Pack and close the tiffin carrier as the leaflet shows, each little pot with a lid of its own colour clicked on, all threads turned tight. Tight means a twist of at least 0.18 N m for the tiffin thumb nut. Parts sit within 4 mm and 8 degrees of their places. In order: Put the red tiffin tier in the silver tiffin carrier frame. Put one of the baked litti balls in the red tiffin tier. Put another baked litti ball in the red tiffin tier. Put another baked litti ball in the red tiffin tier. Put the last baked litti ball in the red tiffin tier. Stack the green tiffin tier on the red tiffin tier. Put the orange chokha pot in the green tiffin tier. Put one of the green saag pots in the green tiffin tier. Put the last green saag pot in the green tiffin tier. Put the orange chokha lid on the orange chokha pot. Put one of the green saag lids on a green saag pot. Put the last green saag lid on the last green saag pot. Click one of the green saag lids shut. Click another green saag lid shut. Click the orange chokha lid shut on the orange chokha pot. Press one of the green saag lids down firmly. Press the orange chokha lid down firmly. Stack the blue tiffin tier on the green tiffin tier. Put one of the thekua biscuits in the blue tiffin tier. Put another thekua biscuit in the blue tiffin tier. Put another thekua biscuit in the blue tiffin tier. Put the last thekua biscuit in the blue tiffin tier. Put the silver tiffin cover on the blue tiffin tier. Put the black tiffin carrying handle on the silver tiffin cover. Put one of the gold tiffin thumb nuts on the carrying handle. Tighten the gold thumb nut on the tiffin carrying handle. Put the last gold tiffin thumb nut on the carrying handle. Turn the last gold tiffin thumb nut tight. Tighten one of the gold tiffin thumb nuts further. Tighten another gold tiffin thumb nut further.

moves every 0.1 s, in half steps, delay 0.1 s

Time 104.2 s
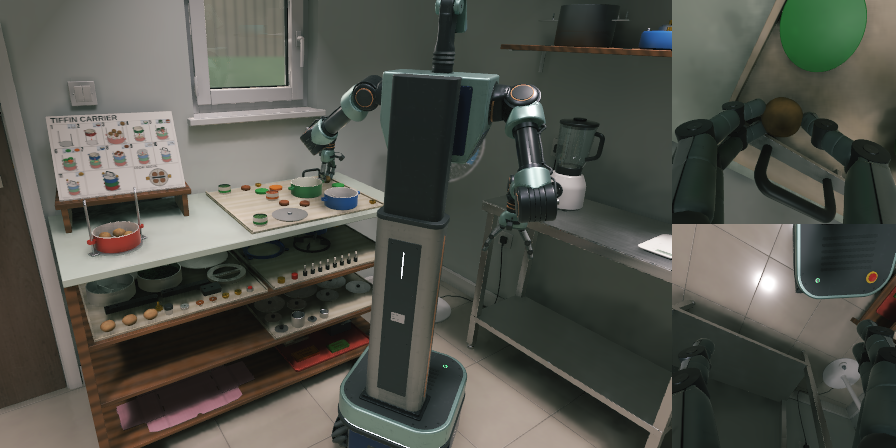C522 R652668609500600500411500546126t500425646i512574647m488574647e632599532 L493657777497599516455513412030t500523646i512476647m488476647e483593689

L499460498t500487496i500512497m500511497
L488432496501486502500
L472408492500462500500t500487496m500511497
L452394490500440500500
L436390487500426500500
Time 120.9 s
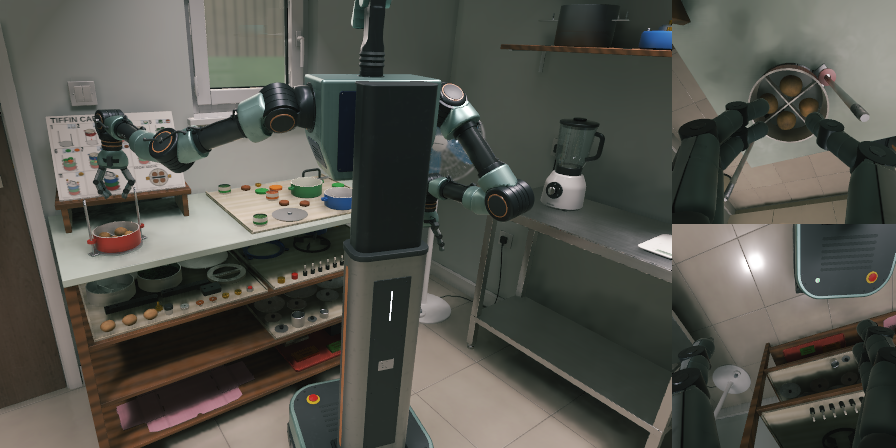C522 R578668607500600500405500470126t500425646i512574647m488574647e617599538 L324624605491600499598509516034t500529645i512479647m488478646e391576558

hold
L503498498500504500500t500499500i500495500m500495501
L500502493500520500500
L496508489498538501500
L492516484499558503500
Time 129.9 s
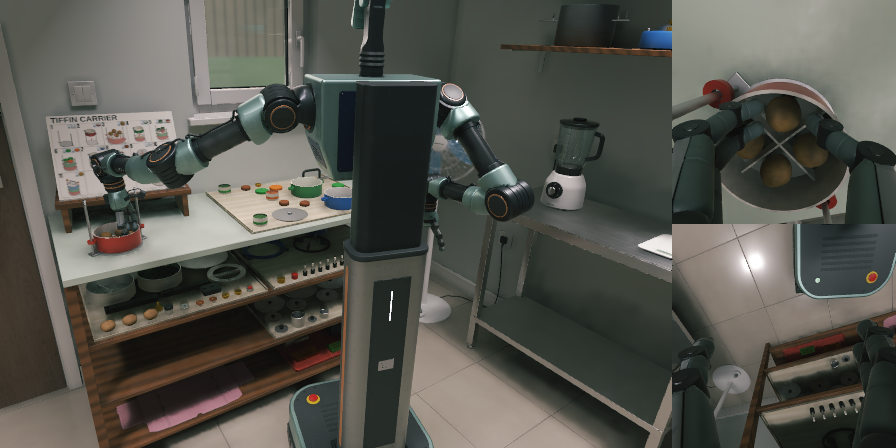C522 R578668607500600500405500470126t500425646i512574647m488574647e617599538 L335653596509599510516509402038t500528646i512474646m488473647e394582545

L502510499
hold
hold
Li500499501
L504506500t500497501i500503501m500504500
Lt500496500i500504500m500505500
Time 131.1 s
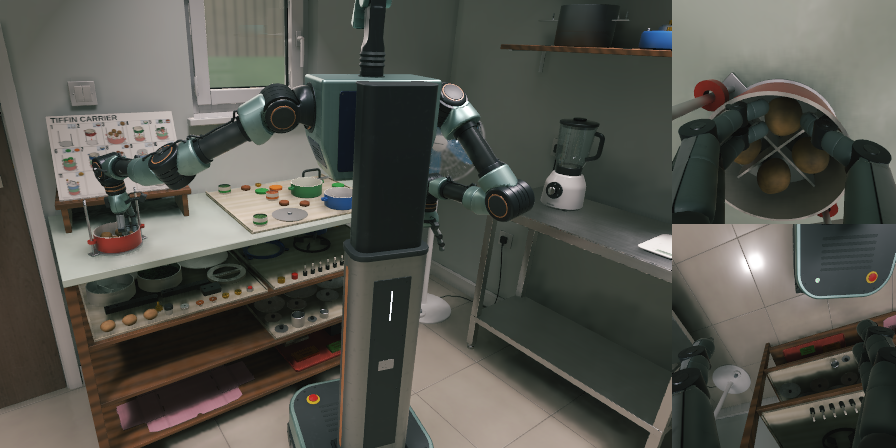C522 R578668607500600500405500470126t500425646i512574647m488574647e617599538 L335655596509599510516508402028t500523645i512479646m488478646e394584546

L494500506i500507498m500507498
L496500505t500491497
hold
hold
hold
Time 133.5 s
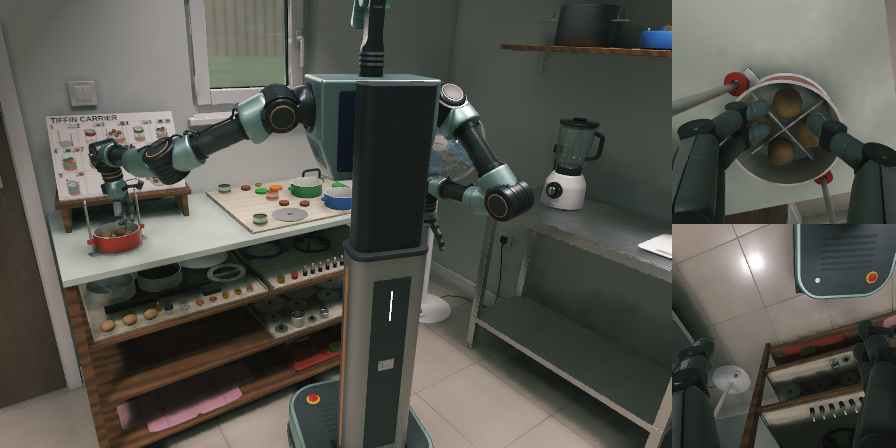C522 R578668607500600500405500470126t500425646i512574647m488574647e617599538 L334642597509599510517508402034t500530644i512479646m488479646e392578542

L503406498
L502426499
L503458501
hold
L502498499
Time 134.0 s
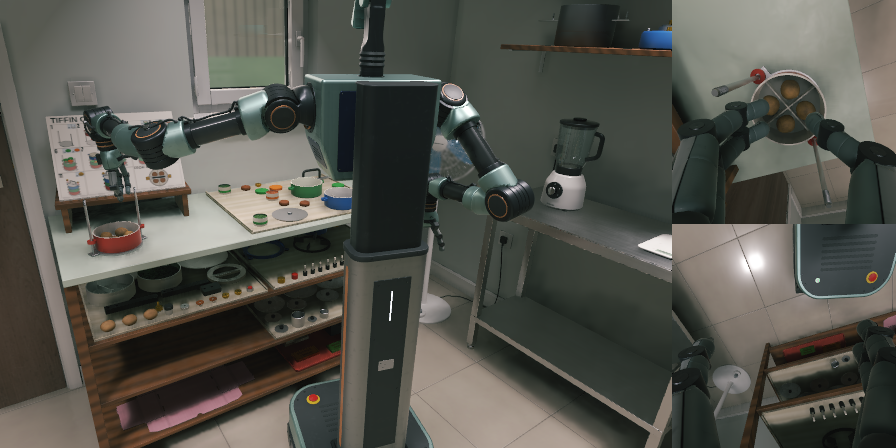C522 R578668606500600500405500470126t500425646i512574647m488574647e617599538 L334620597509599510516509402033t500529645i512479646m488479646e388568538

hold
hold
hold
L503474501t500506500i500488500m500487500
L504450502t500514500i500479500m500479500
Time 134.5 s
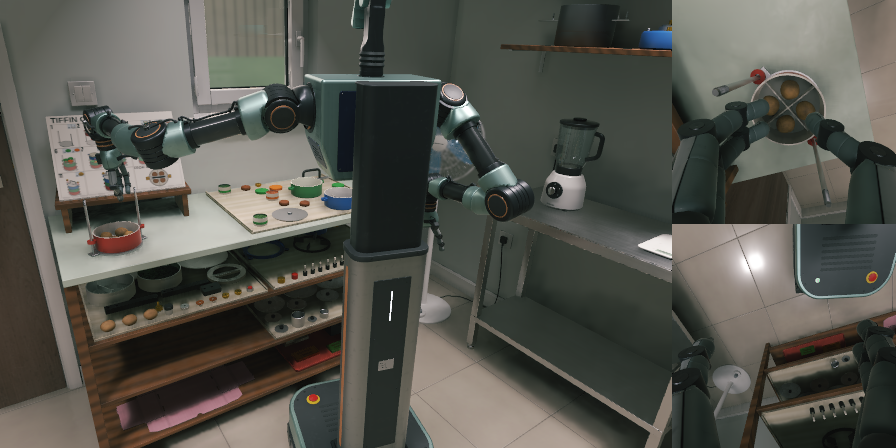C522 R578668606500600500405500470126t500425646i512574647m488574647e617599538 L334620597509599510517508402033t500529645i512478646m488479646e388568538

L510440508498492501500t500522500i500473500m500473500
L519446516497482502500t500526500i500472500m500472500
L532470534492468502500t500529500i500472500m500473500
L543496549488454503500t500526500i500473500m500472499
L549508557487448506500t500527493i500472493m500472493
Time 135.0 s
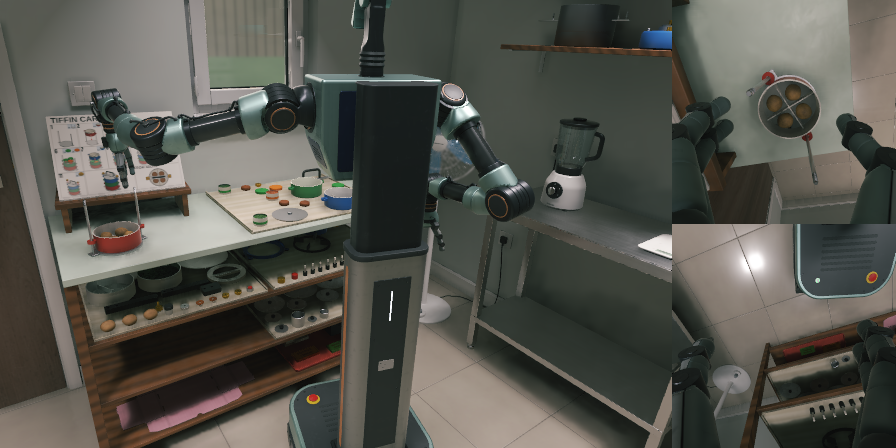C522 R578668606500600500405500470126t500425646i512574647m488574647e617599538 L339609602506600507534505406107t500563646i512439647m488440647e387566540

L546516554490452506500t500519492i500480492m500480492
L537540538493462504500
L526564524495474503500t500505497i500495497m500495497
L513564511498486504500
L505546504
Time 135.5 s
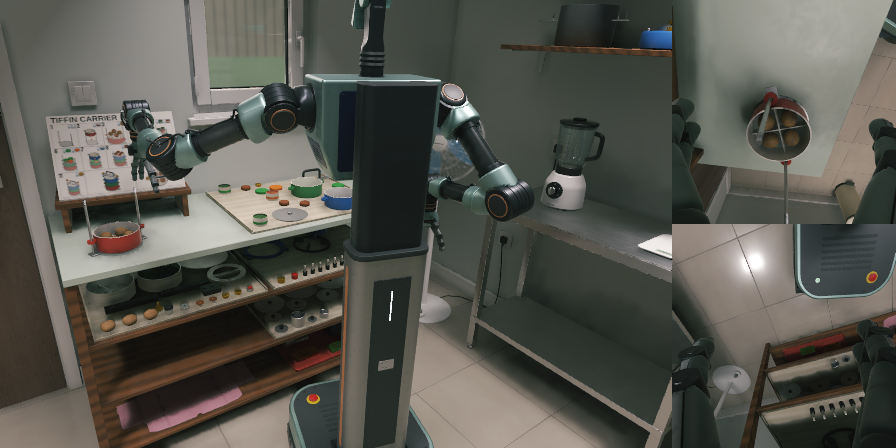C522 R578668607500600500405500470126t500425646i512574647m488574647e617599538 L348620613500600500565500424126t500587638i512415640m488415640e392579550

L503526501500500500500
hold
hold
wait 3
L501496497
hold
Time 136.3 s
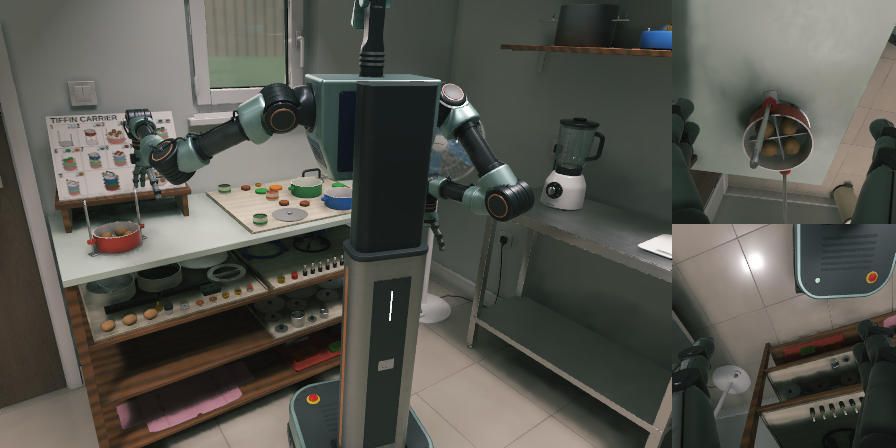C522 R578668607500600500405500470126t500425646i512574647m488574647e617599538 L348625613500600500565500424126t500587638i512415640m488415640e393582550

hold
hold
B500499498
B501497490
B502494478
B503491467
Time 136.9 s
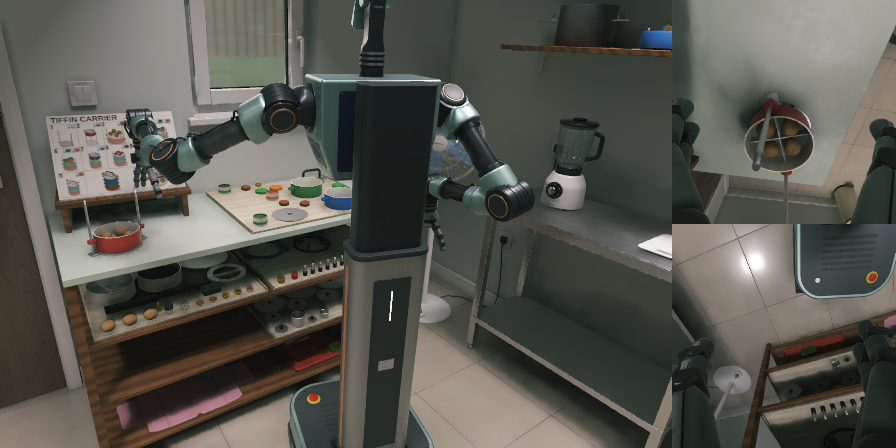C522 R579668606500600500404500471126t500425646i512574647m488574647e617599537 L349625616500600500564500423126t500587638i512415640m488415640e394581552

B504488457
B505486448
B506483438
B506482433
B506480428
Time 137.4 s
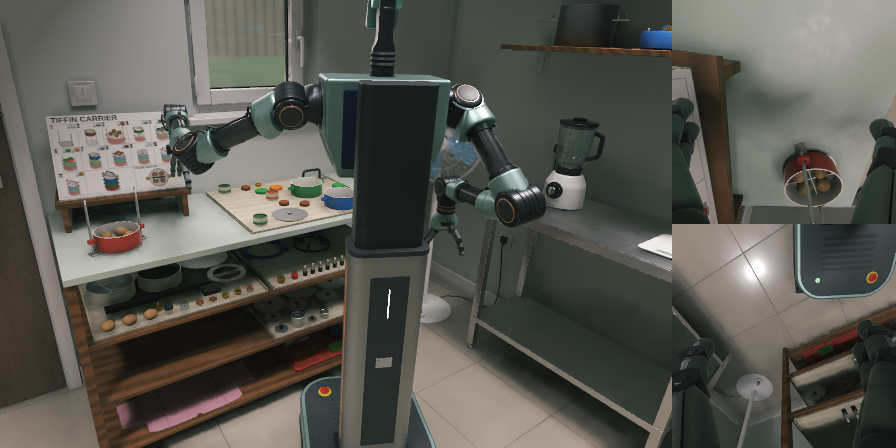C522 R596668599500600500400500491126t500425646i512574647m488574647e621599522 L373625655500600500548500412126t500587638i512415640m488415640e406581587

B506479424
B506479424
B506479424
B506479424
B506480426
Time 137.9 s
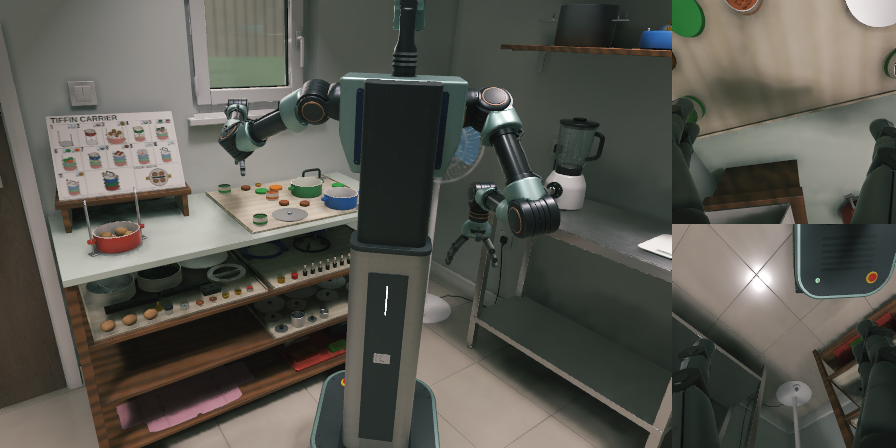C522 R619668583500600500402500520126t500425646i512574647m488574647e620599502 L420625700500600500520500402126t500587638i512415640m488415640e433581626

B505482434
B505484440
B505486448
B504489458
B503491467
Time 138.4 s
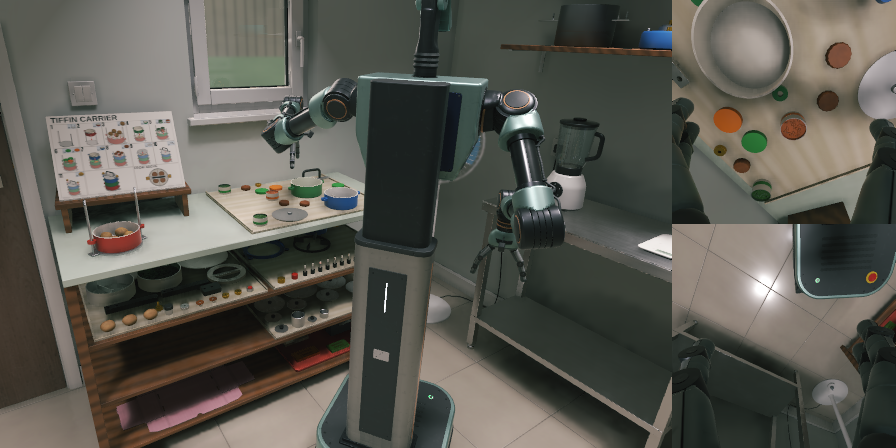C522 R631668567500600500408500540126t500425646i512574647m488574647e616599490 L462624724500600500499500400126t500587638i512415640m488415640e455581646

B502494478
B501497490
hold
hold
hold
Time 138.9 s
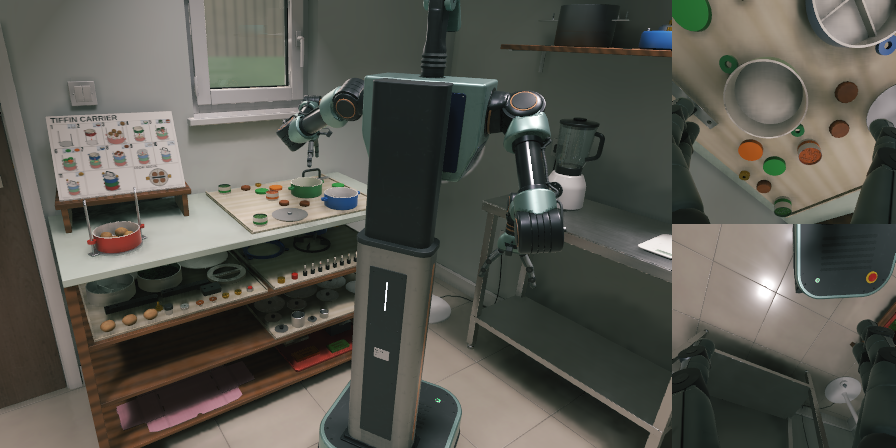C522 R635668561500600500412500547126t500425646i512574647m488574647e614599485 L477625729500600500492500400126t500587638i512415640m488415640e465581653

hold
hold
L494514506
L487534517
L481558526500498500500
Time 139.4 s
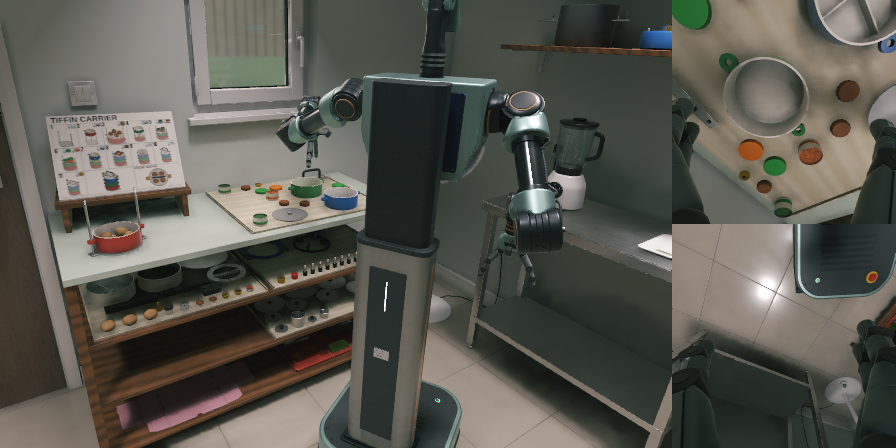C522 R635668561500600500412500547126t500425646i512574647m488574647e614599485 L476627731500600500492500400126t500587638i512415640m488415640e467583654

L478576530
L483584522
L491578512
L498562504
L499542498
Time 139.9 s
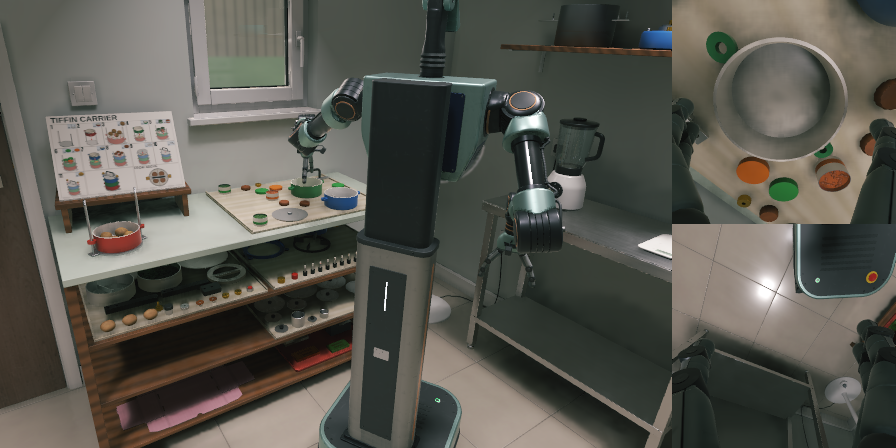C522 R635668561500600500411500547126t500425646i512574647m488574647e614599485 L472648737501600499493499400126t500587638i512415640m488415640e477587658

L499520498
L501504497
hold
hold
Lt500495503i500504502m500503502
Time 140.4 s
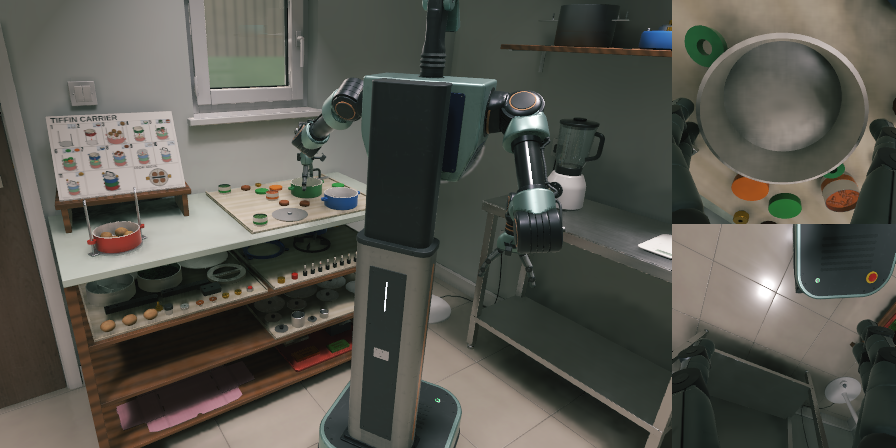C522 R635668561500600500411500547126t500425646i512574647m488574647e614599485 L472652737500600500493500400126t500587638i512415640m488415640e478588658

Lt500487507i500511507m500511507
Li500511507
Lt500493504i500505503m500506503
Lt500501500i500500499m500501500
Lt500495502i500504501m500504501
Lt500489504i500508503m500508503
hold
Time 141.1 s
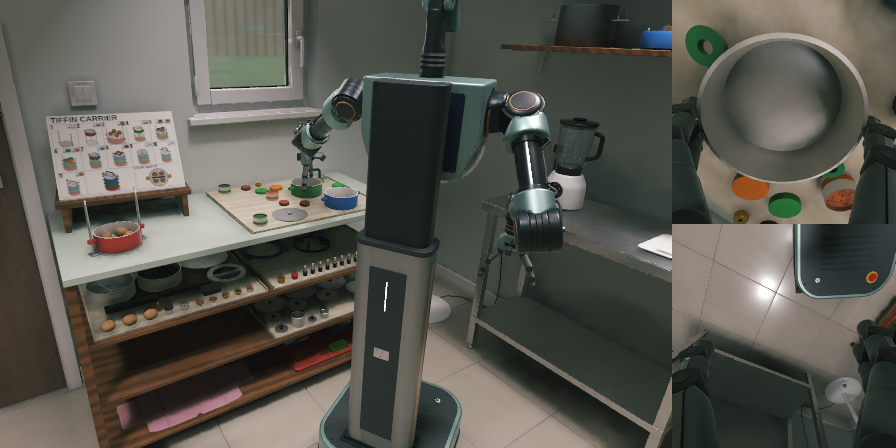C522 R635668561500600500411500547126t500425646i512574647m488574647e614599485 L472652737500600500493500400126t500577644i512422644m488422644e478588658

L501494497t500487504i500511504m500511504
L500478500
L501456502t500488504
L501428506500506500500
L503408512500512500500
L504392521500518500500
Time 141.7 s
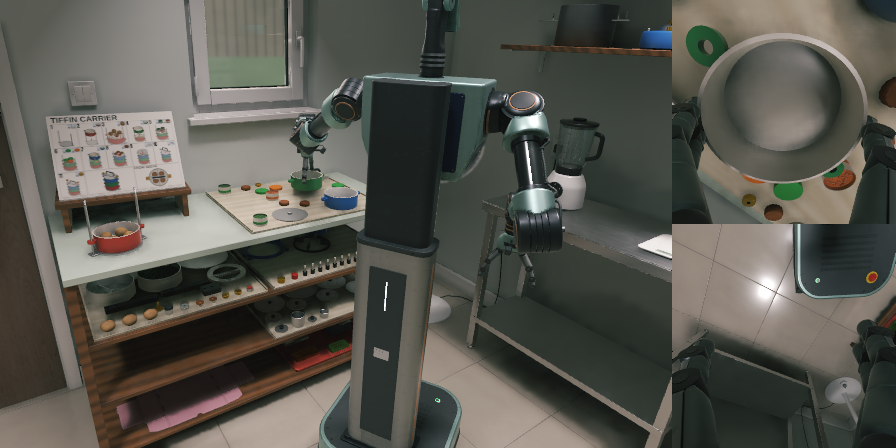C522 R635668561500600500411500547126t500425646i512574647m488574647e614599485 L472641738500600500490500401126t500576644i512423644m488423644e476586658

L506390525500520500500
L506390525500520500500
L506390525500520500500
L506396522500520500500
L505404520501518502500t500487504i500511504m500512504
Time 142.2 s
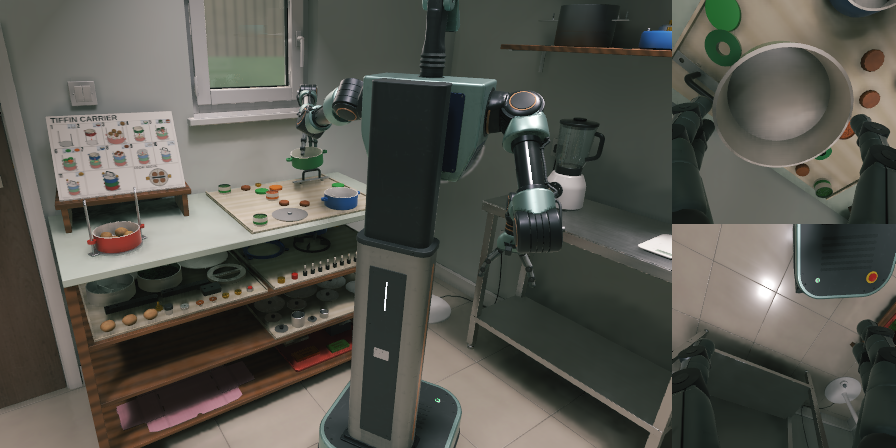C522 R635668561500600500411500547126t500425646i512574647m488574647e614599485 L473613745500600500472500404122t500569647i512430647m488429647e480573667

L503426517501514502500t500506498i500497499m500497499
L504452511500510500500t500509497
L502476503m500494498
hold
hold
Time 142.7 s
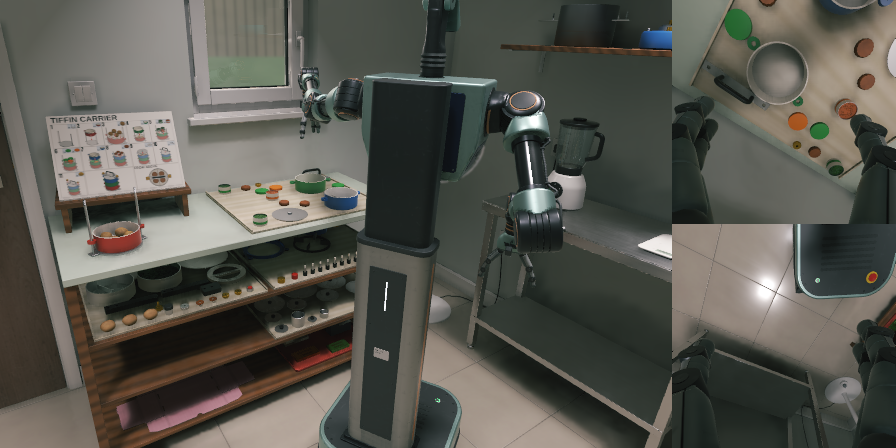C522 R635668561500600500411500547126t500425646i512574647m488574647e614599485 L474599749500600500462500407126t500572646i512429647m488429647e486562674

L500516493500502500500t500505499i500495499m500495499
L503540489t500513494i500487494m500487494
L504566484500504500500t500512493i500487493m500487493
L504584479500506500500
L504596476502508499500
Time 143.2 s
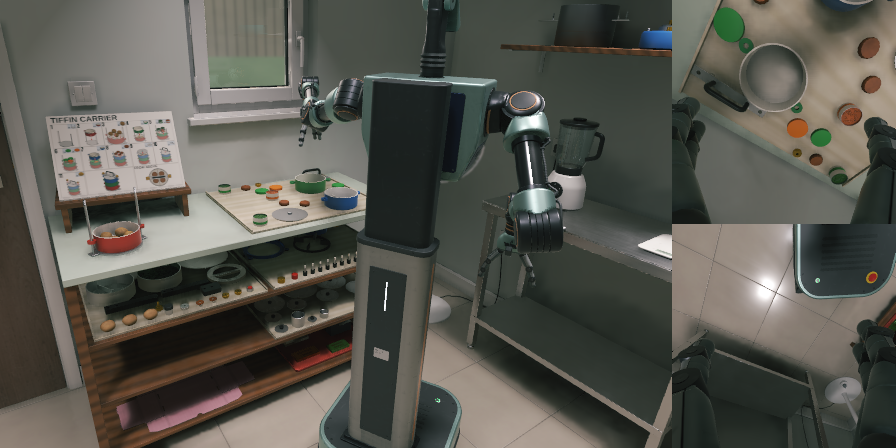C522 R635668561500600500411500547126t500425646i512574647m488574647e614599485 L474610747500600499460499408126t500584640i512417641m488417641e484568671

L504598476502508499500
L504594476500506500500t500501500
L504584479500506500500
L504564484
L504544488502504499500
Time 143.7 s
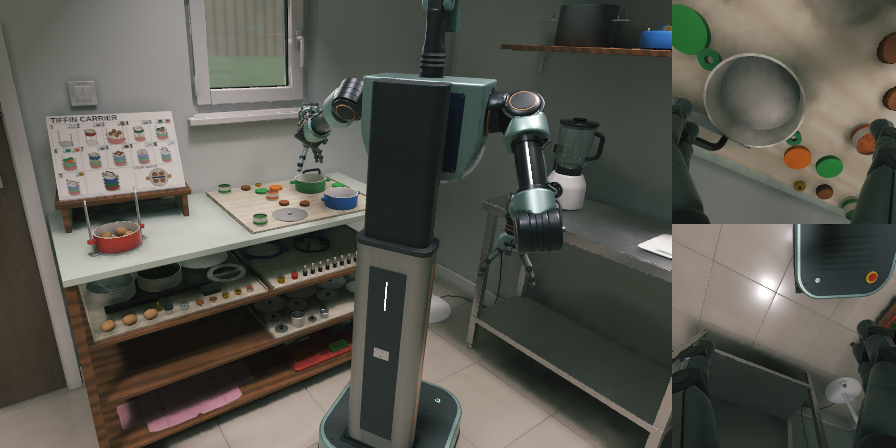C522 R635668561500600500411500547126t500425646i512574647m488574647e614599485 L475637741500600500454500411126t500587638i512414639m488414639e479583662

L501518495
hold
hold
hold
L501498497 B504501501
B516504503
